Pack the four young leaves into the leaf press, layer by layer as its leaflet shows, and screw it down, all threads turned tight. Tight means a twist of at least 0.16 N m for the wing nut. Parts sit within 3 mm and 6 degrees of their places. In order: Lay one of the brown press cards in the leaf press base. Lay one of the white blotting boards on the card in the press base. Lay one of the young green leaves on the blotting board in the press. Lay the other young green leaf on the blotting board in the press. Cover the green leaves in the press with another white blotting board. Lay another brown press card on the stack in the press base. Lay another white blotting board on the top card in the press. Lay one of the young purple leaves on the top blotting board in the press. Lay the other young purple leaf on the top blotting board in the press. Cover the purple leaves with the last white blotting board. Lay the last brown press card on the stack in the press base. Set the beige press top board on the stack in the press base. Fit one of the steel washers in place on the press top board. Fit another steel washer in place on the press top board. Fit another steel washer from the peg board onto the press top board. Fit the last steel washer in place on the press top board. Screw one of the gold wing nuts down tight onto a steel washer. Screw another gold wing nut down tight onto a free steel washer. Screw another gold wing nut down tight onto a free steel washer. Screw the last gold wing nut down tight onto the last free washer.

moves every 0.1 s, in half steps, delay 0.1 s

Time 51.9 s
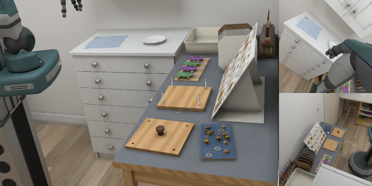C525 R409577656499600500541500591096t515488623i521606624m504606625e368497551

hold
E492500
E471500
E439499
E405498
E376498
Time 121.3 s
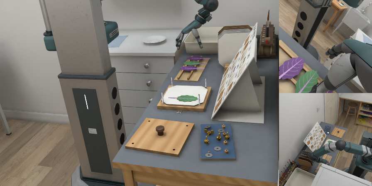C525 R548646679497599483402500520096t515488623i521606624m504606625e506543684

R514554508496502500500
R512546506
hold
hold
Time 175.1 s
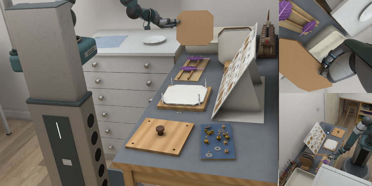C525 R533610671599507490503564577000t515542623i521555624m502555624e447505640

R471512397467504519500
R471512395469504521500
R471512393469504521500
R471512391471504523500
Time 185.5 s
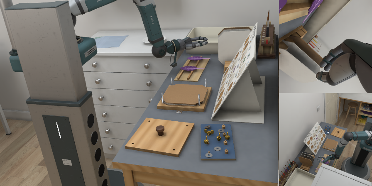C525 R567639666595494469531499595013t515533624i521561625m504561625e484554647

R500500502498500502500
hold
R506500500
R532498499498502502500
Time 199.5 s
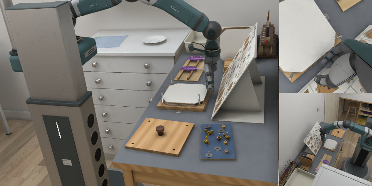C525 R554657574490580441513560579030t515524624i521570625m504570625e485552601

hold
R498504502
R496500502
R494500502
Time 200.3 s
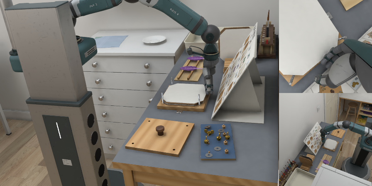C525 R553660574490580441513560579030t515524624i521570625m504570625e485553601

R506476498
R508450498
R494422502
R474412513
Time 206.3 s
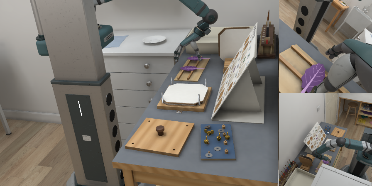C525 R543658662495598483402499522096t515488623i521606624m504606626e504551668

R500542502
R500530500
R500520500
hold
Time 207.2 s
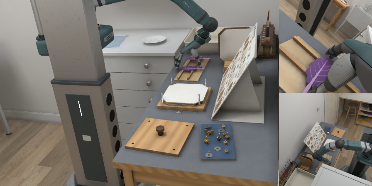C525 R543667663496598482402500522096t515489623i521605625m504605626e506559668

R500500500t500504501m500499500
Rt500504501m500499501
Rt500505500i500495500m500495500
hold
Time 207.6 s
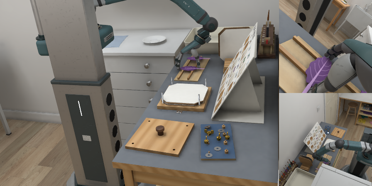C525 R543667663496598482402500522089t515497625i521599625m504601625e506559668

Ri500496500m500496500
Ri499500500m501500500
Rt500503501
hold
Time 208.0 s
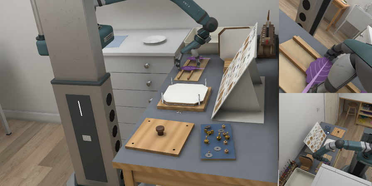C525 R543667663496598482402500522082t515499624i521595625m504597625e506559668

Ri500498500m500498500
hold
hold
R500490500t500503500
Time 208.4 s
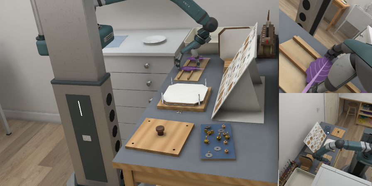C525 R543667663496598482402500522082t515500625i521595625m504598625e506559668

R500476500
R500448500
R500422500
R500408500
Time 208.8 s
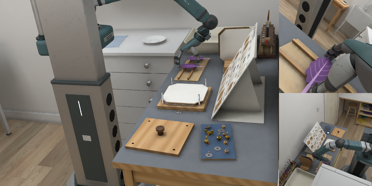C525 R543662663496598482402500522082t515500624i521595625m504597625e505555668

R500408502498502500500
R502422506488514492500
R506442512475530483500
R509466518467544475500
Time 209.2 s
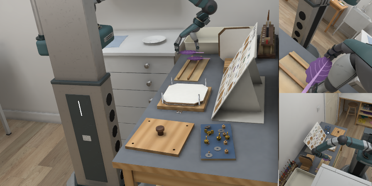C525 R543644663498598479403503525082t515500624i521595625m504597625e500541669

R511484520465552471500
R513492520469556469500
R515492518473558469500
R514494516475562469500
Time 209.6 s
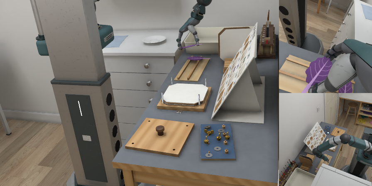C525 R545639666504591459417526550082t515500624i521595625m504597625e496533672

R514494514479564469500
R514494514483564468500
R514492514487564468500
R514492512491564468500
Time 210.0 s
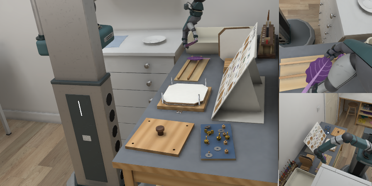C525 R549637669500581441460554574082t515500624i521595625m504597625e492528673

R514496512495566470500
R514500512499566470500
R514504512501568472500
R514508512505568472500
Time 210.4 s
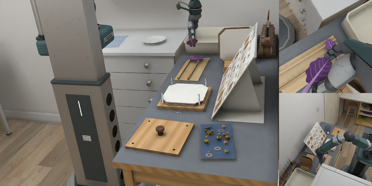C525 R551636672489579440510561579082t515500624i521595625m504597625e488523673

R514514512509566472500
R514516510511566472500
R512518510515566472500
R512518510517564473500
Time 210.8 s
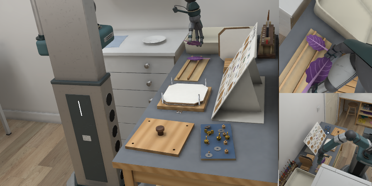C525 R554639675479586453557550565082t515500624i521595625m504597625e486520673

R512518512521564473500
R510518510525564473500
R508518510527562473500
R508518508531560473500
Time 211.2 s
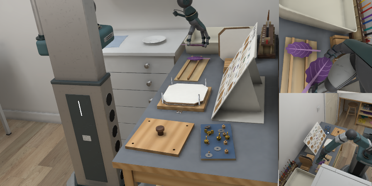C525 R557643678479595476589528536082t515500624i521595625m504597625e485519672

R508518508533560473500
R508516508537558473500
R506512508537552475500
R502506504524532485500
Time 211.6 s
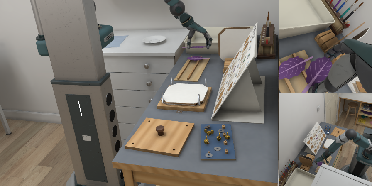C525 R559647680494600506600506498082t515500624i521595625m504597625e485519671

R500502502510512494500
hold
hold
hold
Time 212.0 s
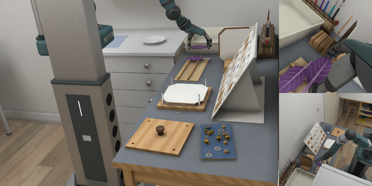C525 R560648681503599517599500484082t515500624i521595625m504597625e486520671

B495500500
B487500500
B477500500
B467500500
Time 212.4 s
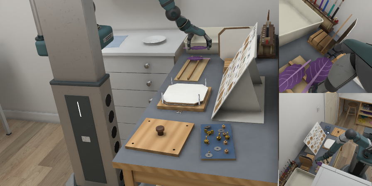C525 R559648679503599517599500484082t515500624i521595625m504597625e485520669

B458500500
B451500500
B444500500
B438500499
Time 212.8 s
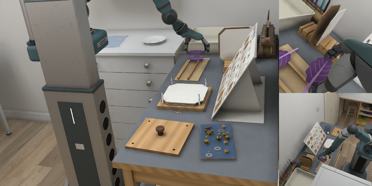C525 R554648664503599517599500484082t515500624i521595625m504597625e480520654

B433500499
B430500499
B427500500
B427500500
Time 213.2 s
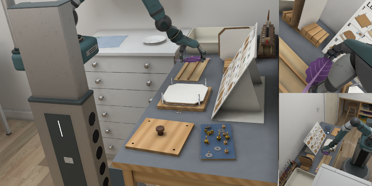C525 R543648635503599517599500484082t515500624i521595625m504597625e470520628

B428500500
B431500500
B434500499
B439500499
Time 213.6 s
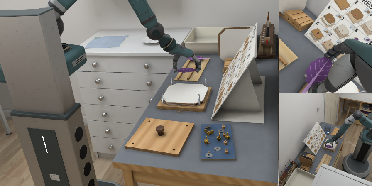C525 R533647607503599517599500484082t515500624i521595625m504597625e460520600

B445500499
B453500500
B461500500
B470500500
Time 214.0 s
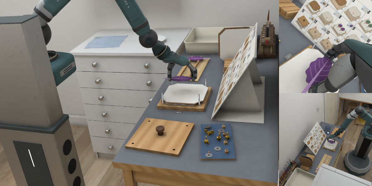C525 R526647586503599517599500484082t515500624i521595625m504597625e453520578

B480500500
B489500500
hold
hold
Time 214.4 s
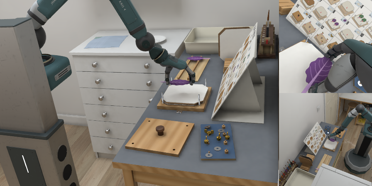C525 R523647579503599517599500484082t515500624i521595625m504597625e449520569

R504504500
R518524491498500502500
R531544483
R533552483498500502500
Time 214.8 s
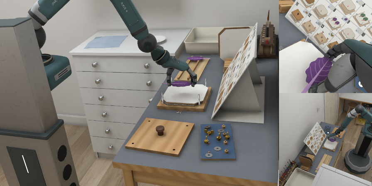C525 R525651578502599516599500484082t515500624i521595625m504597625e451522569

R528544487498500502500
R516534491
R506524496
R500514498
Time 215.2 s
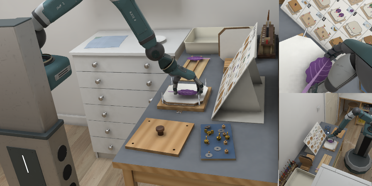C525 R530659576501599515599502484082t515500624i521595625m504597625e457530568

Rt500502500i500499500m500499500
Rt500501500m500499500
Rt500499500i500501500m500501500
Rt500497500i500504500m500504500
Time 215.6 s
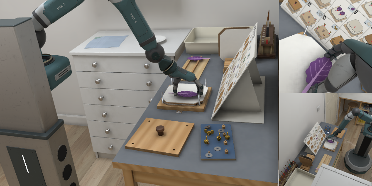C525 R530660576501599515599501484082t515499624i521595625m504597625e458531568

Rt500495500i500506500m500506500
Rt500490499i500506500m500508500
Ri500507499
Ri500504499
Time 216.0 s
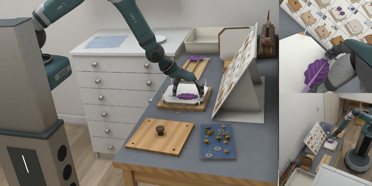C525 R530660576501599515599501484096t515491624i521603625m504605625e458531568

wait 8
R500500498
hold
hold
hold
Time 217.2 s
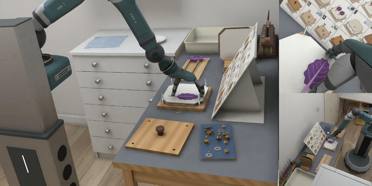C525 R530660576501599515599501484096t515488623i521606624m504606625e458531568

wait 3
R500480500
R500458500
R498434500
R498428500
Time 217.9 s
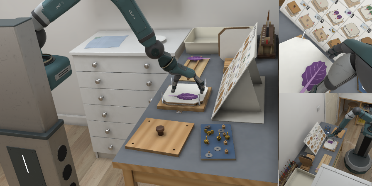C525 R530655576501599515599501484096t515488623i521606624m504606625e456528568

R500448500
hold
hold
hold
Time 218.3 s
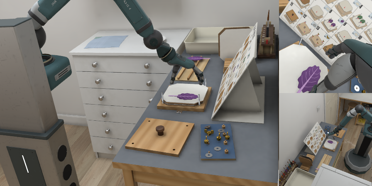C525 R530646576501599515599501484096t515488623i521606624m504606625e451522567

hold
hold
hold
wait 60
R498496504486480510500
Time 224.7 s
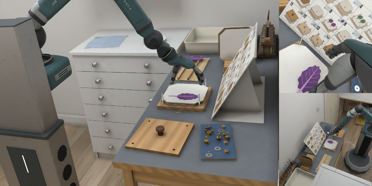C525 R530646576501599515599501484096t515488623i521606624m504606625e451522567

R494490506471456521500
R492488508467444527500
R490488508469442527500
R490490508471440527500
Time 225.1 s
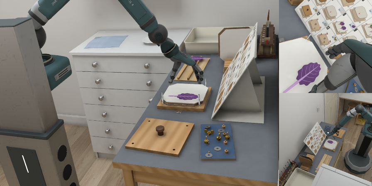C525 R529645576488599498599512507096t515488623i521606624m504607625e451521569

R490490508473440527500
R490492506477440527500
R488492506479438527500
R488492506483436527500
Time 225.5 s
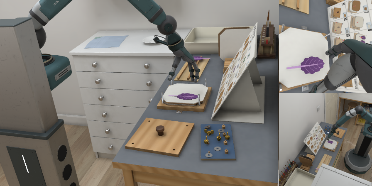C525 R526643576476593471583535543096t515488623i521606624m504607625e452523571

R488490506485436527500
R486492506487436528500
R486492504491436528500
R484494505493436528500
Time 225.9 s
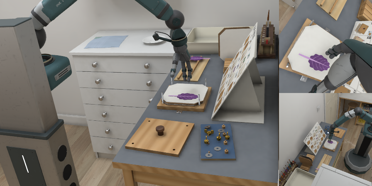C525 R524641577478583450548554569096t515488623i521606624m504607625e455527573

R484498505497436528500
R484504503499436530500
R486506500503436530500
R486508500505436530500
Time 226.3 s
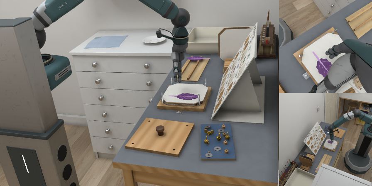C525 R521640577488578439500562579096t515488623i521606624m504607625e458532576

R484510503509436530500
R484510503511438532500
R484510501513440534500
R486508498517442533500
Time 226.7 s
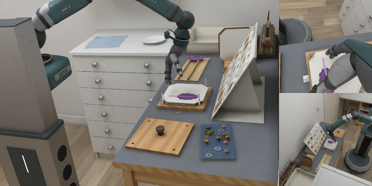C525 R518642577499580441452552571096t515488623i521606624m504607625e461538577

R486508498521442533500
R486508498523442535500
R486510498527444535500
R488510498529448535500
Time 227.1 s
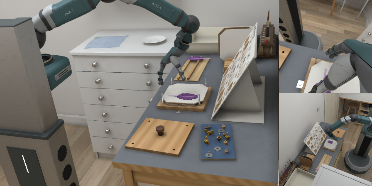C525 R515644577501588453417527549096t515488623i521606624m504607625e465546578

R490508498531454533500
R494506500521470521500
hold
hold
